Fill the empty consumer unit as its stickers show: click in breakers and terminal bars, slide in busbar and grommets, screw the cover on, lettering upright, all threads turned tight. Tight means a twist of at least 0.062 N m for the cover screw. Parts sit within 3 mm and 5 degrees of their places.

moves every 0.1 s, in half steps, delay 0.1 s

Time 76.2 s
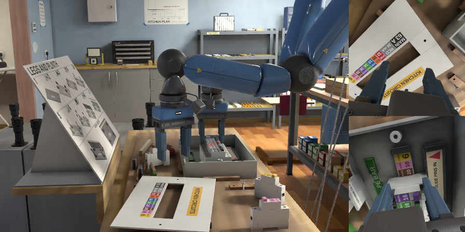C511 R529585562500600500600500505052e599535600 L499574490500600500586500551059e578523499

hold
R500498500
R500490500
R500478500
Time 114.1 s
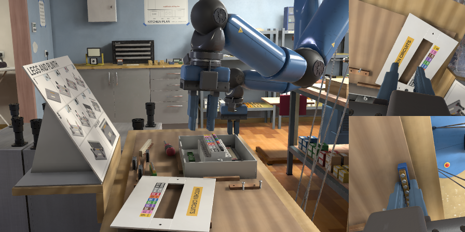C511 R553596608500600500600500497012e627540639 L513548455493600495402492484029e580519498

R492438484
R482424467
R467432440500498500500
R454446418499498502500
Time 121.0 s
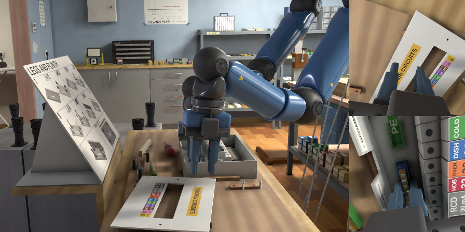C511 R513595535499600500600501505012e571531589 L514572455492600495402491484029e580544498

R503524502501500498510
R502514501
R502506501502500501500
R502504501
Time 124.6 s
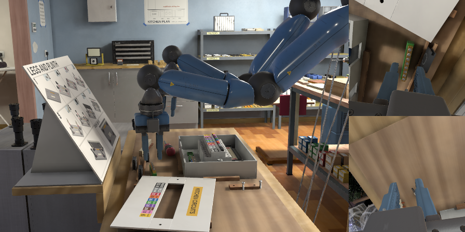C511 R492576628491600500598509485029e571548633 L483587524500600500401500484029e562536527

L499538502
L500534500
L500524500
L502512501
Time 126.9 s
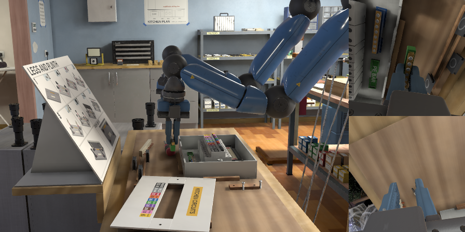C511 R492576628491600500598509485029e571548633 L498579546493600501401493489012e577549536

R500498500 L562502584504508508500
L539536552502506494500
L517564518498502483500
L504564501
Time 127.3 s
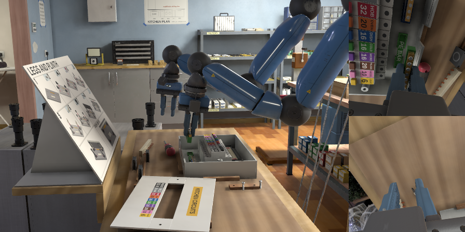C511 R492575628491600500598509485029e571548633 L511581563487599504401487495012e589555541

L501548498
L504524498500500500500
hold
hold
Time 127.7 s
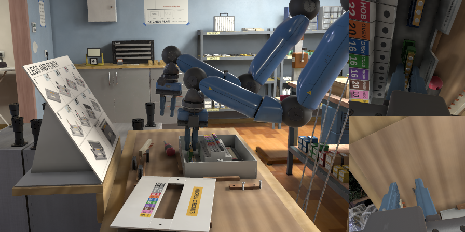C511 R491576628491600500598509485029e570548633 L511591563493600503400493495012e590556540

hold
L500508500
L502514501
L505510496
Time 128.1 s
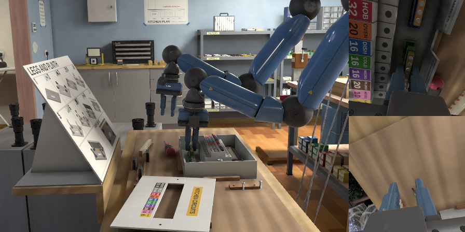C511 R492576628491600500598509485029e571548633 L512592563493600503400493495012e590556540

L506502492498500499500
L504502495499500494500
L500502500497500490500
R500500500 L500502500496500489500
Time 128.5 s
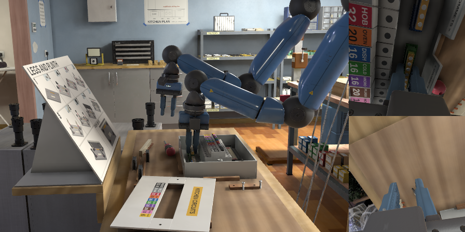C511 R492576628491600500598509485029e571548633 L512593562494600503400494495012e590556540

L500502500496500492500
L502502501498500496500
hold
hold
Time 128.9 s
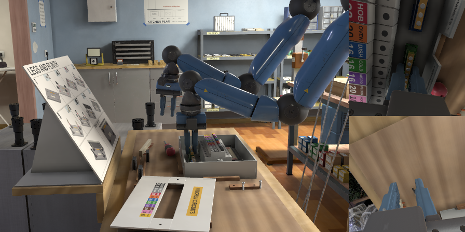C511 R491576628491600500598509485029e571548633 L512594562500600500400500495012e587554541

hold
L502506501
L502512501
L502516501
L503522500
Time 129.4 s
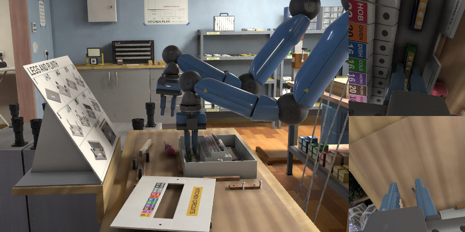C511 R492576628491600500598509485029e571548633 L512594562500600500400500495012e587554541

L503528500
L503534500
L503536500
R496502499500500500500 L503538500
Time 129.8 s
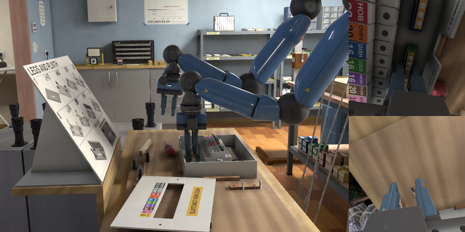C511 R492575628490600500598509485029e571548633 L512594562499600500400499495012e587554541

hold
R493504500 L504540501
hold
hold
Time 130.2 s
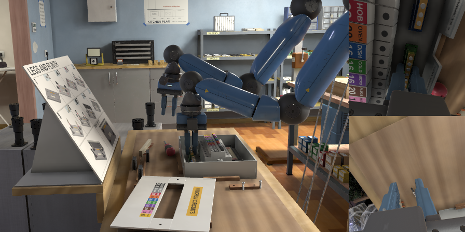C511 R492575628490600500598510485029e571548633 L512594562499600500400499495012e587554541

L503530500
L502522501500500497510
L502512501
L502504501500500500500
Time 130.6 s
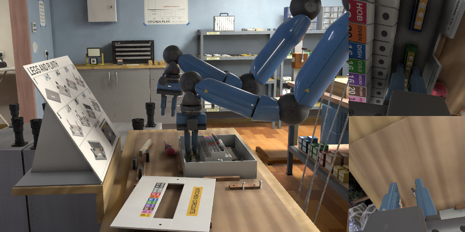C511 R492576628490600500598510485029e571548633 L512594562499600500400499495012e587554541

L500502503
hold
L500500500
hold
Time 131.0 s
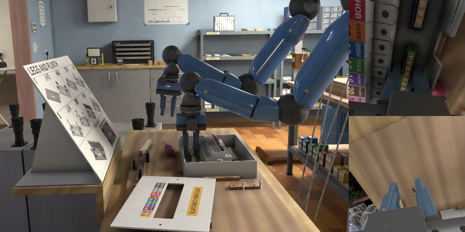C511 R491576628491600500598509485029e571548634 L512595563499600500400499495022e587554541

hold
L500496500
L500482500
R500500497 L499462494500500503500
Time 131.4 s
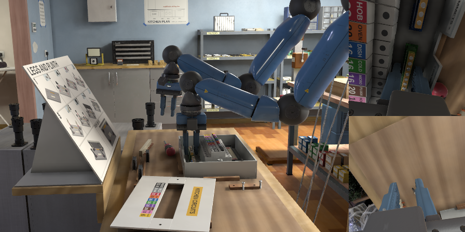C511 R491576628490600500598509485029e571548634 L512594563499600500400499495022e587554541

R493504482 L496442475503500512500
R485508464501500498500 L495434451504500521503
R474514438501500496500 L496452419503500520500
R464522415499500494500 L496476392500500513500
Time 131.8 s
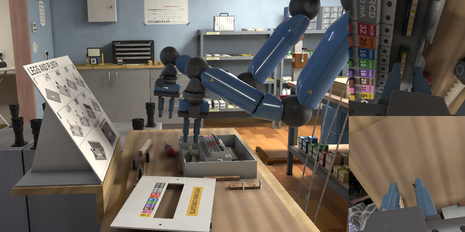C511 R489577623492600500599508485029e569547632 L511582555488599502401489495024e589555539

R456526399500500493500 L499490379497500508500
R454526392502500494500 L497494378495500504500
R456524399501500496500 L498496380494500501500
R462522411499500494500 L501494383494500501500
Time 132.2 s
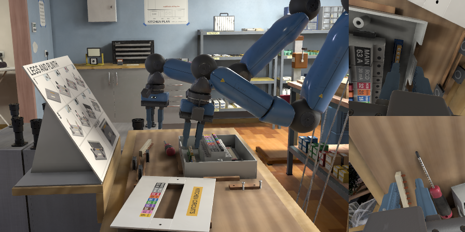C511 R479583600497600501599503485029e559537621 L510579528483599501402483495025e592557530

R471516433 L502494384493500500500
R481510453 L502494381494500498500
R489506474500500500500 L502494378495500496500
L502494378496500495500
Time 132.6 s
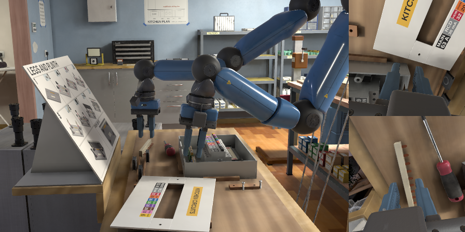C511 R474586587500600501599500485029e550522612 L510578502484599497401484496025e590556521

L500494380498500493500
L502494381497500490500
L503494390498500489500
L505494401502500487500
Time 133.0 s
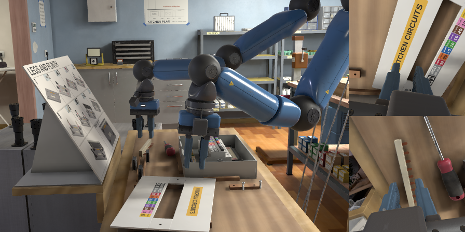C511 R473586586500600501599500485029e549520612 L511577475490599496401490497025e584551510

L502494424503500490500
L503496450502500494500
L502498474
L499498494500500500500
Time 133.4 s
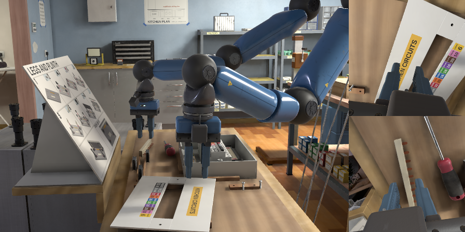C511 R473586586500600501599500485029e549520612 L511576460497600498400497496025e578544500

L500498503
hold
hold
hold
R498518499499500502500
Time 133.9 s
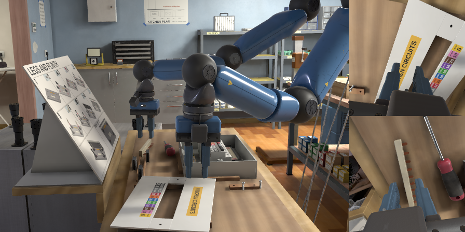C511 R473586587500600501599500485029e549520612 L511576460497600498400497497025e578543499

R498536499498500503500
R498542499
R498538499499500502500
R498520499
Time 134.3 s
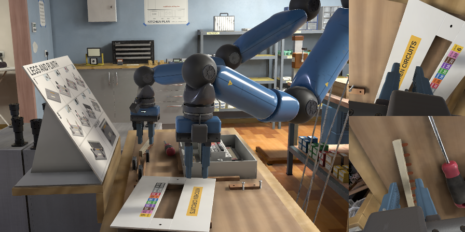C511 R473593586499600500599501485029e548518612 L511576460497600498400497496025e578543499

R500506500
hold
R500498500499500502471
hold
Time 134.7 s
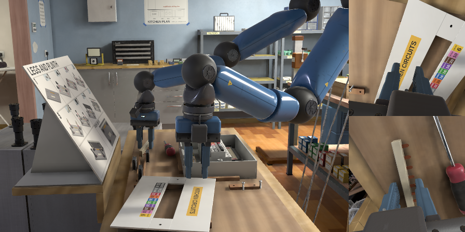C511 R473596586498600500599502485029e547517611 L511576460497600498400497496025e578543499

R500502500
hold
hold
hold
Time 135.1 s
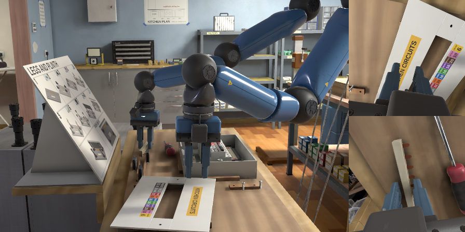C511 R472596586497600499599502485017e547517611 L511576460497600498400497496025e578543499

hold
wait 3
R502494501e497494498 L500494500
R502482501e498478499 L500482500e498480499
R500464500e498462499 L500466500e498466499
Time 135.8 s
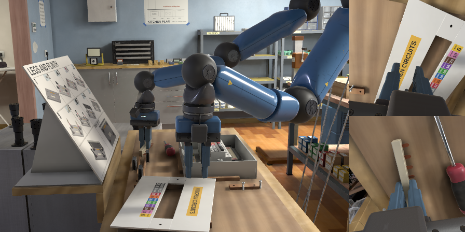C511 R473596586498600499599502485010e547517611 L511575460497600498400497496025e578543499

R502454501e500458500 L503456500e498458499
R503452500e500458500 L503454500e498456499
R503462500e498456499 L502460501e500460500
R500476500e498468499 L500474500e500472500
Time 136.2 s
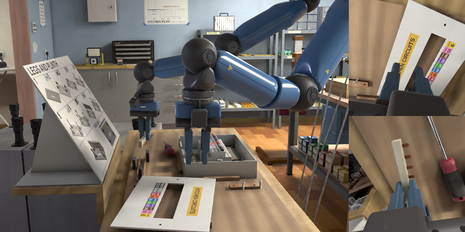C511 R473586586498600499599502485010e547508611 L511567460497600498400497496025e578534499

R500490500e498488499 L500492500e497492498
Re498504499
hold
hold
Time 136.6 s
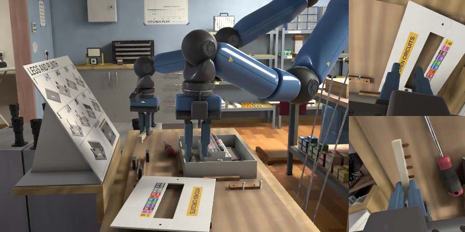C511 R473584586498600499599502485010e547504611 L511564460497600498400497496025e578531499

hold
R507482498500492500500
R516468495500480500500
R534474488498458499500
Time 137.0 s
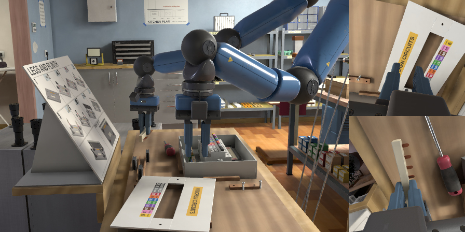C511 R473582586498600499599502488010e548507612 L511564460497600498400497496025e578531499

R549486482498438499500
R557492478500428500500
R558494476501424498500
R558494476500424497500
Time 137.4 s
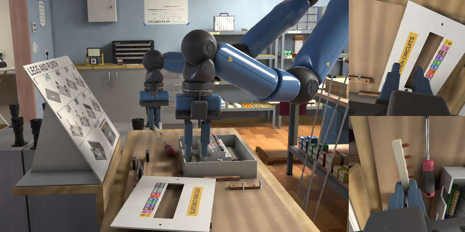C511 R482578582498600497595503530010e558520612 L511563460497600498400497496025e578531499

R557494478500424497500
R558494479500426497500
R558494479500424497500
R560494477500424497500
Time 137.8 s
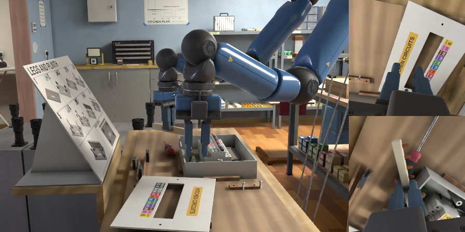C511 R495577577501600497563501578010e567528611 L511564460497600498400497496025e578531499

R560494477500424497500
R557494478498424499500
R557492478500426500500
R557492478500424500500
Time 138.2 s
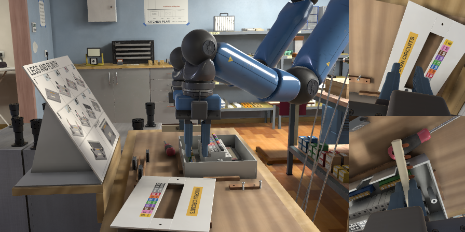C511 R508575572503600498509502600010e575534611 L511563460497600498400497496025e578531499

R557494478499424502500
R555494477497424508500
R554494478496424512500
R554494478499426512500
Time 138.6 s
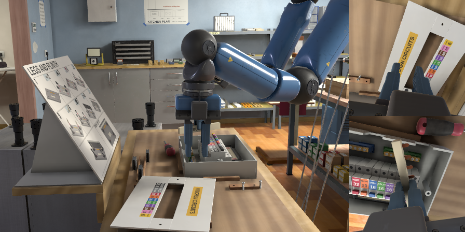C511 R521574566501600499452501588010e584539610 L511564460497600498400497496025e578531499

R555494477499426512500
R555492477500424510500
R555494477503424510500
R555498477504426508500
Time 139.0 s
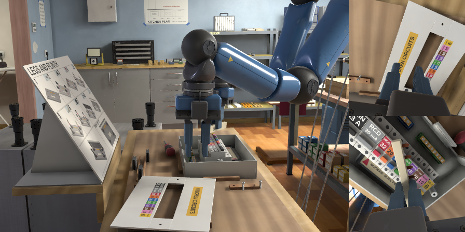C511 R533573561493600496412496547010e594544612 L511563460497600498400497496025e578531499

R551506479506430505500
R537536488513452492500
R521566498520476483500
R506566502515492486500
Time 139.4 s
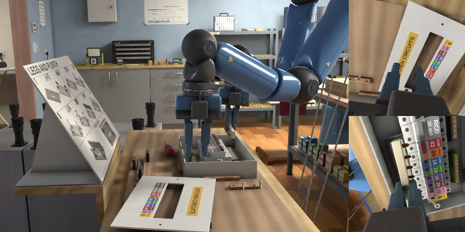C511 R544576557493600499400493499010e599545612 L511563460497600498400497496025e578531499

R497548500506498495500
R499524502501500498500
hold
hold
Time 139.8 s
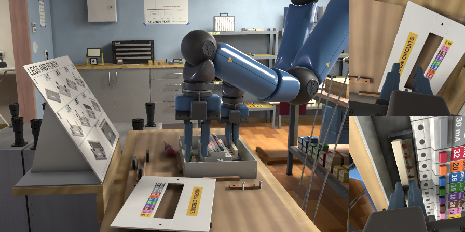C511 R544587557500600506400500495010e598545611 L511564459497600498400497496025e578531499

R500498500
R498500499
R496508499
R494514501500502500500
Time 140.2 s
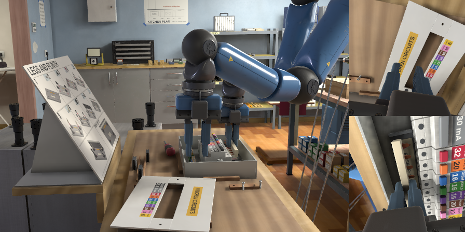C511 R545587557500600506400500495010e598545611 L511563460497600498400497496025e578531499

R497510498
R500502493
R501500496498500499500
R500502500496500499510
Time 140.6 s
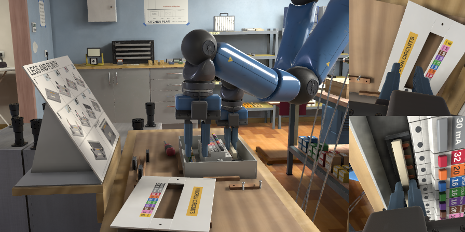C511 R544589556500600506400500496010e598545610 L511563460497600498400497496025e578531499

R502504501494500501508
R502504501494500501500
hold
hold
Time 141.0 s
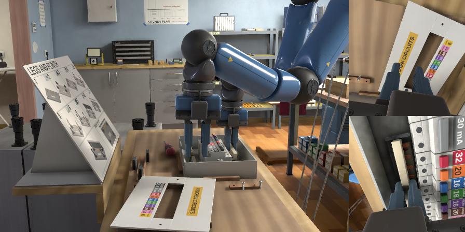C511 R544590556500600502400500496010e599545612 L511563460497600498400497496025e578531499

R500500500
hold
hold
R500498500
R500488500498500499500
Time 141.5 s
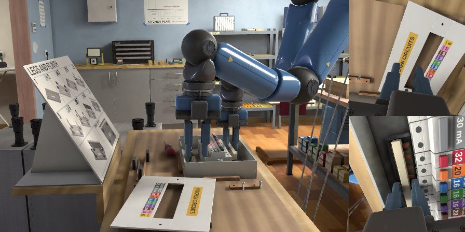C511 R544590556500600502400500496018e599545612 L511563460497600498400497496025e578531499

R500478500
R500474500
R503476500497500500482
R510488500
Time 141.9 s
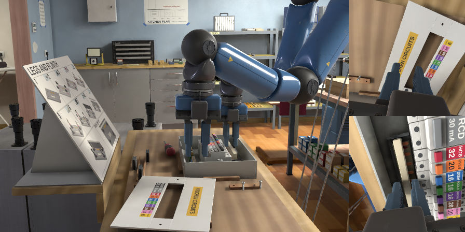C511 R544586556500600501400500496018e598545612 L511563460497600498400497496025e578531499

R517498500
R520500500
R519502502
R512502501
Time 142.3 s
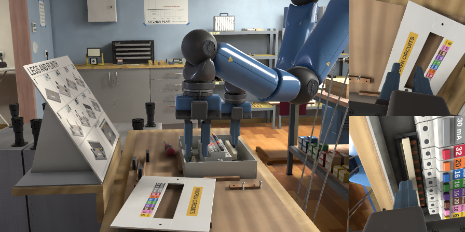C511 R547585556500600500400500496000e600546613 L511563460497600498400497496025e578531499

R504500501
hold
hold
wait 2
R500512500
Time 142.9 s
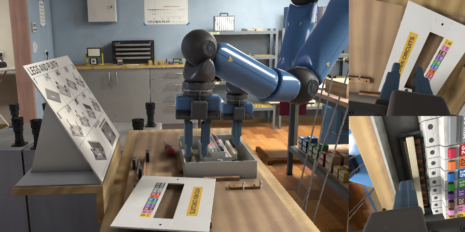C511 R548585557500600500400500496000e601546613 L511563460497600498400497496025e578531499

R498524499500498500500
R496530499
R493530500
R486518499
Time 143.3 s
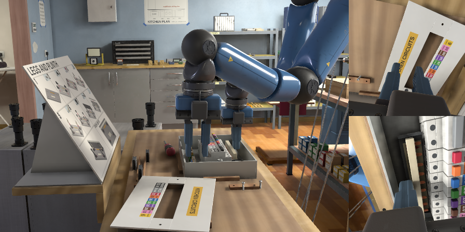C511 R548589556500600500400500495000e601546614 L511563460497600498400497496025e578531499

R480504500
R480500500
R486500499
hold
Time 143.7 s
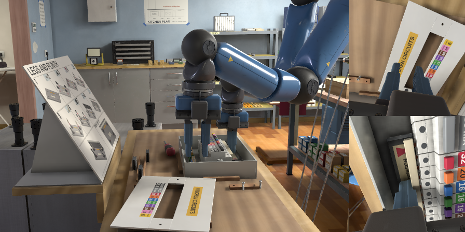C511 R544592556500600500400500495000e599546613 L511563460497600498400497496025e578531499

R496500499502500501500
hold
hold
R500496500
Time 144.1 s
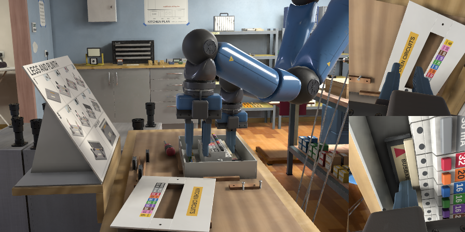C511 R544592556500600501400500495000e599545612 L512563460497600498400497496025e578531499

R504490501 L498500503
R506476502 L492504514
R501462508499500502500 L484508531501500498500
R492450534496500505500 L472512554
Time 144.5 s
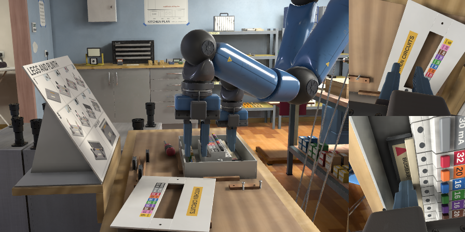C511 R544589556500600501400500495000e599545612 L510564461497600498400497496025e578531500

R483448565495500506500 L460516573
R475464594494500508500 L454520588
R468484612494500508500 L449522597
R468492619497500508500 L445524599501500498500
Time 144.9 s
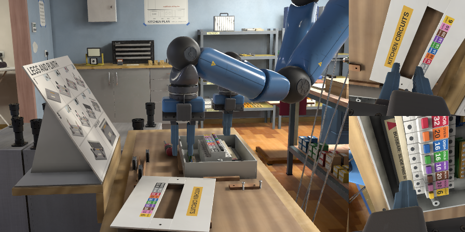C511 R541579569495600497400495495000e602548619 L502568476498600499400498496025e574531507

R467494620500500507500 L447524597
R467494620502500507500 L448524596
R468492622504500505500 L447524597
R468492622504500505500 L447524597500500500500
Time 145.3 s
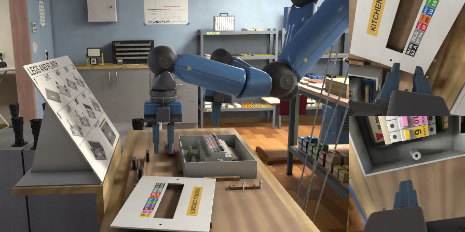C511 R533578596490599495401490495000e607550630 L491573498499600499400499496025e568528516

R468494619505500504500 L447524597501500498500
R469494614505500504500 L445524599
R473494602505502504500 L448522596
R479496574 L455518583500500503500
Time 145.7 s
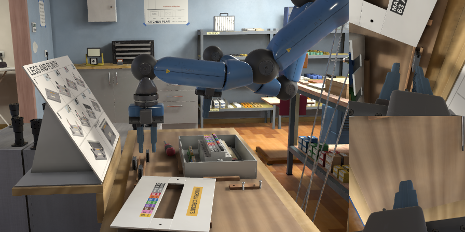C511 R527576622487599497401487495000e607551635 L478579520500600499400500496025e558519525

R487496548504500501500 L461516568501500506500
R494498528 L467512553503500510500
L473508540503500512500
R500498500 L484506525503500510500
